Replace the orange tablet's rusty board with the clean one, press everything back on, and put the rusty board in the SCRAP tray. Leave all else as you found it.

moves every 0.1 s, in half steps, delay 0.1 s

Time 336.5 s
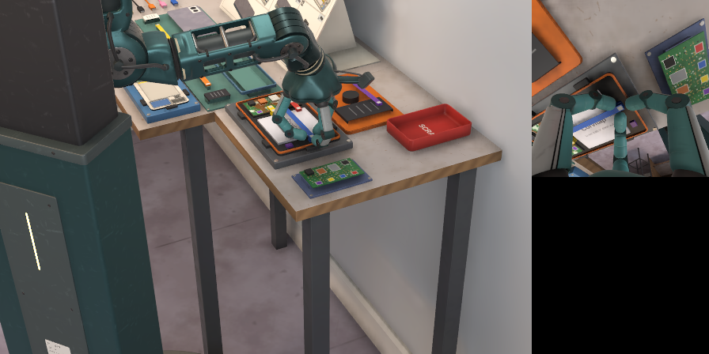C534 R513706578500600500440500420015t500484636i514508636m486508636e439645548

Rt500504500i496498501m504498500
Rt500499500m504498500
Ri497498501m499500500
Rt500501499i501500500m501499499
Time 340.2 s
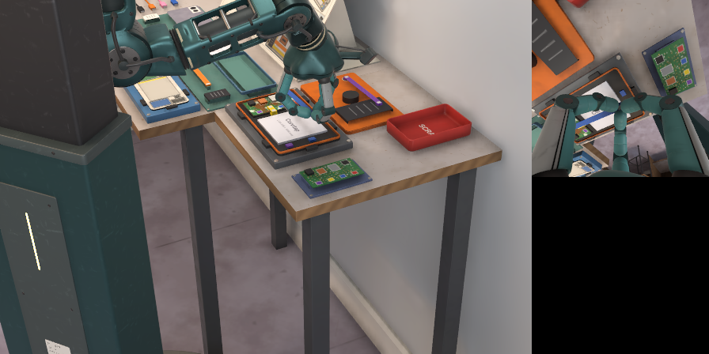C534 R515694580500600500440500420006t500488636i509505635m489506637e441645549

R552496567
R552502569
R547506564
R536518550
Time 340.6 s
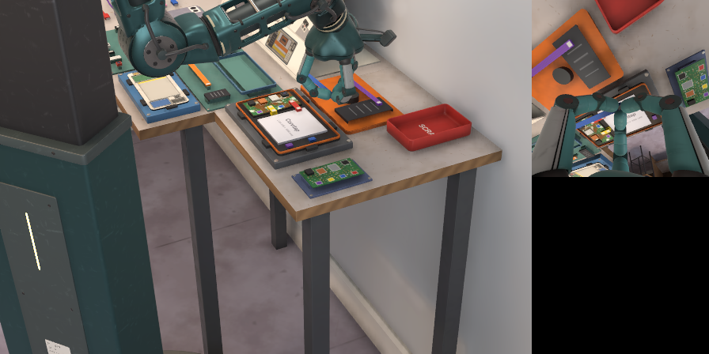C534 R525693593499600500440499420006t500488636i509505635m489506637e454644554

R528528537
R519540523
R510546512
R505540505
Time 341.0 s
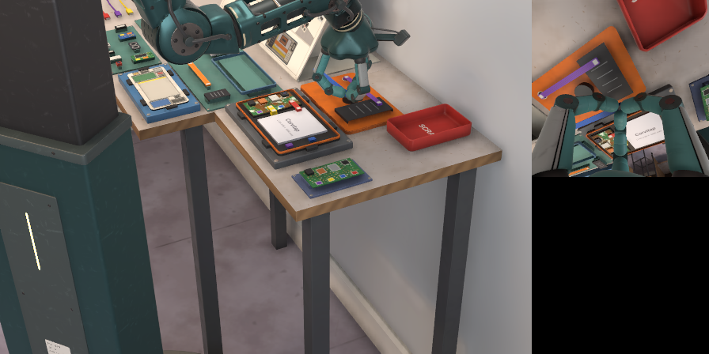C534 R531699601499600499440499420006t500488636i509505635m489506637e462642559

R500528502
R500520502
R498516500
R500510500t500505497m507494494
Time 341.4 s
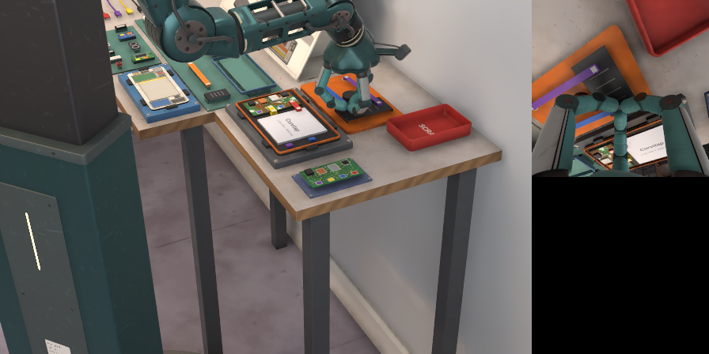C534 R532706602500600500440499420006t500488636i509505635m489506637e463641559

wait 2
Rt500504497i495497496m506495495
Rt500502499i498499499m502498498
Rt500499500i501500500m499500500
Ri501501500m499501500
Rt500497500i502501500m498501500
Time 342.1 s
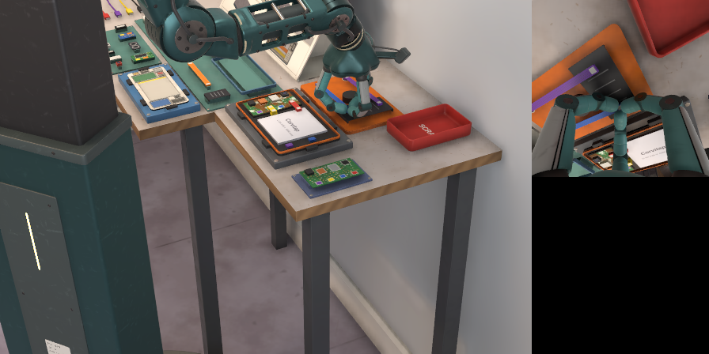C534 R532707602500600500440500420007t500487636i509505635m489506636e463641559

Rt500497500i503502500m497501500
Rt500496500i504502500m496502500
hold
hold
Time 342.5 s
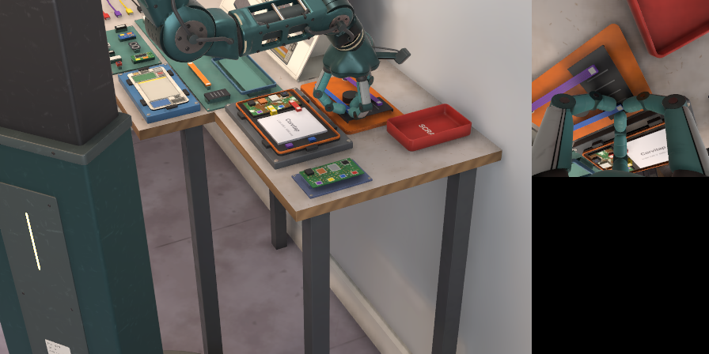C534 R532707602500600500440500420014t500484636i512507635m486508636e463641559

hold
R500498500
R500492500
R498484500i501501500
R492476500i501501501
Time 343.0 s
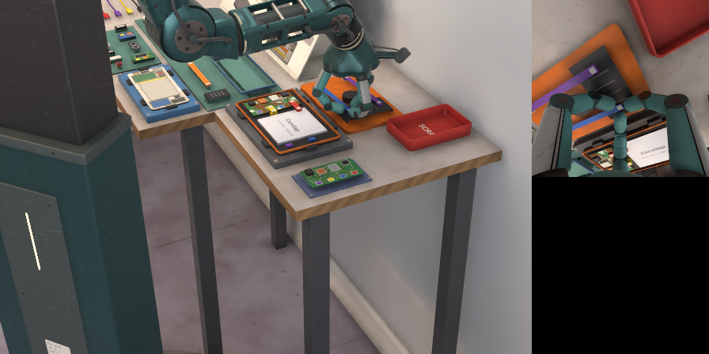C534 R532706602500600500440500420017t500483636i513508635m485509636e462641559

R480470500
R453474501
R427482504
R413496502
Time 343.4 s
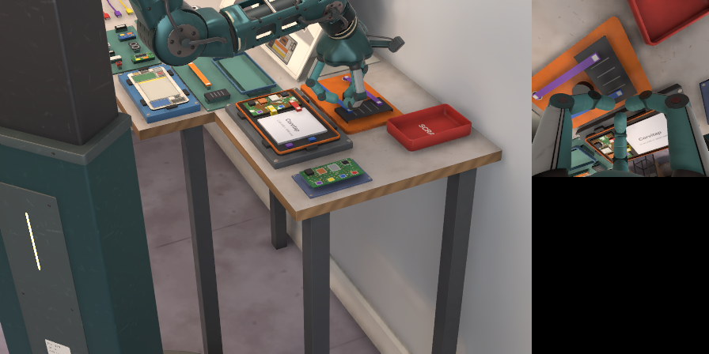C534 R529701602500600500440500420018t500483636i514508636m485509636e458643558

R413506502
R435518502
R464524501
R486524501
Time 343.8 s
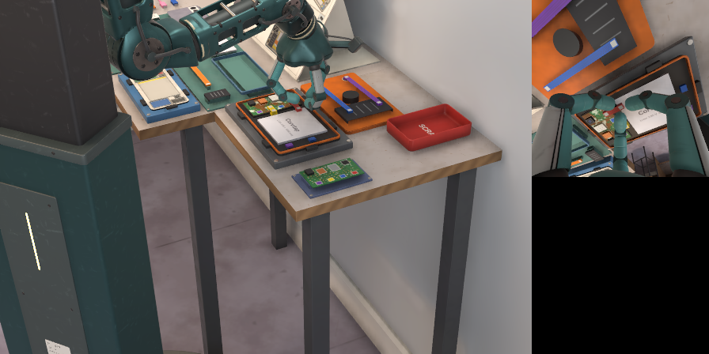C534 R510702603500600500440500420018t500483636i514508636m485509636e445645552

R496520501
R500512500
hold
hold
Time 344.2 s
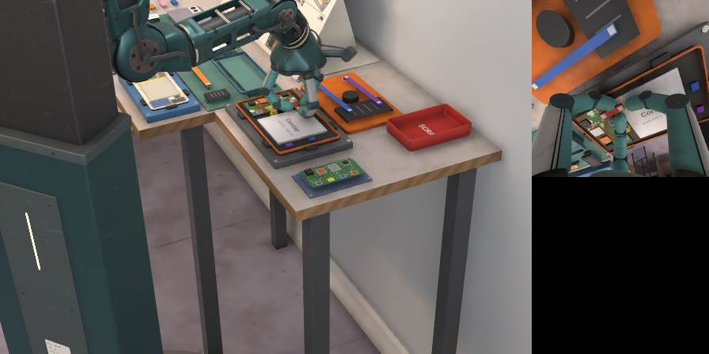C534 R508706603500600500440500420018t500483636i514508636m485509636e444645551

Rt500505501i496498501m504498501
hold
Rm504498500
Rt500504500i496498500
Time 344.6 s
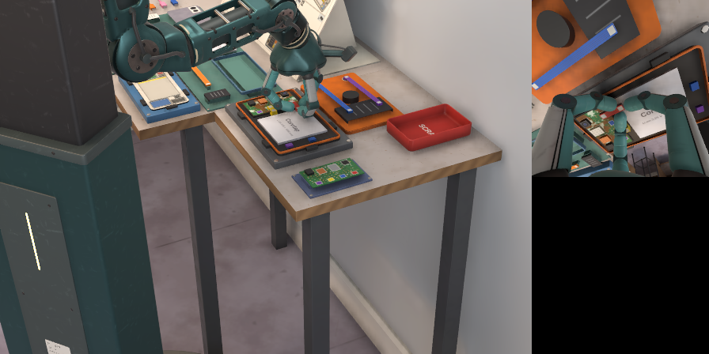C534 R508705603500600500440500420012t500486636i512507636m487507637e444645551

Rt500499500i496498500m500500499
Ri496498500
Rt500502499i498499498m504498498
Rt500504498i497499497m505497497
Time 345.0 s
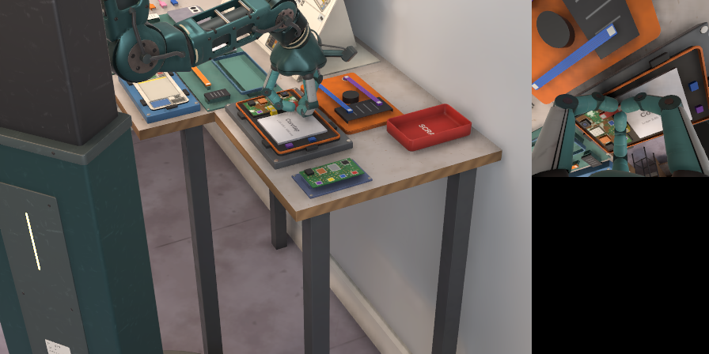C534 R508705603500600500440500420008t500487636i508505636m487507636e444645551

R498502502
R500500502
R500498500
R500496500m504497498
hold
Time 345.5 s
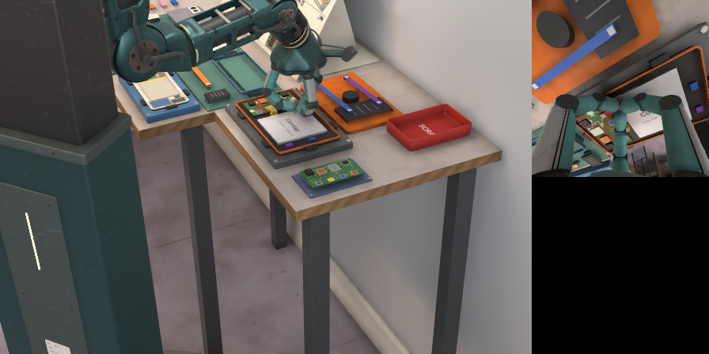C534 R508705603500600500440500420007t500488636i508505635m489507636e444645551

R500496500
Rt500504497i496498497m505496496
R500496500t500505497i495497497m506496496
Rt500506496i494497496m507495495
R500494500i494496496m508495495
Rt500507495i493496495m508494493
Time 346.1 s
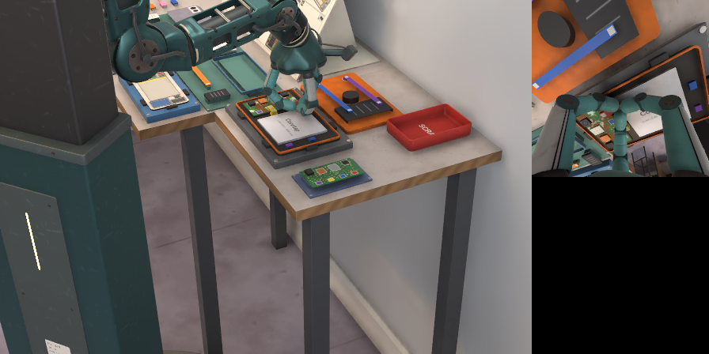C534 R508705603500600500440500420006t500488636i508505636m489506637e444645551

R500494500i492495494m509494493
Rm509494493
R500496500
R500496500
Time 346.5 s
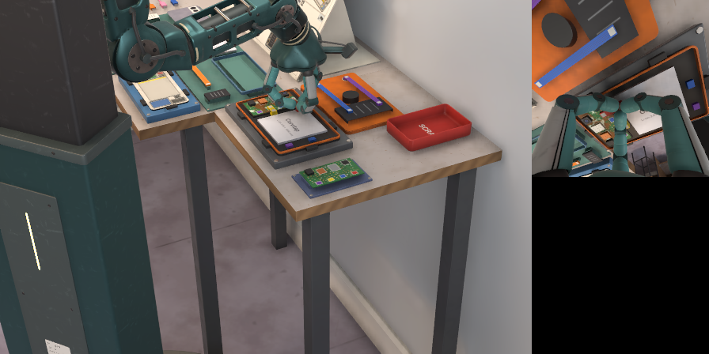C534 R508704603500600500440500420006t500488636i508505636m489506637e444645551

R500494500
Rm509493493
R500498500m509493493
Rm509493493
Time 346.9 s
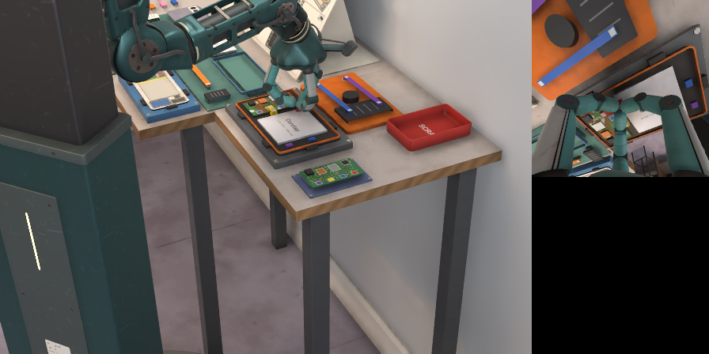C534 R508703603500600500440500420006t500488636i508505636m489506637e444645551

Rm509493492
Rm509493492
R498496498500498500500i493495495m509493493
R497490493i493496495m508494493
R494486479500498500500i494496495m508494493
R488488460500496500500m508494493
